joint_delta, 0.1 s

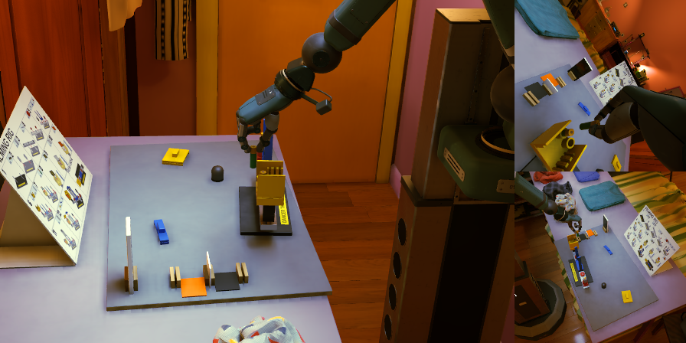R joints 102 17 126 -3 -23, -46 -484 244, -25 -3 -97, 10 -99 0, 1, tips 16 37 124, 16 60 125, 6 45 62. Torso joints 715. Base. Camera 1286 -639 885, -88 11 -46, 10 99 4

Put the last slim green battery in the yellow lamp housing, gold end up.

R523499528479495499t500509497i502490497m500500500 B500500500
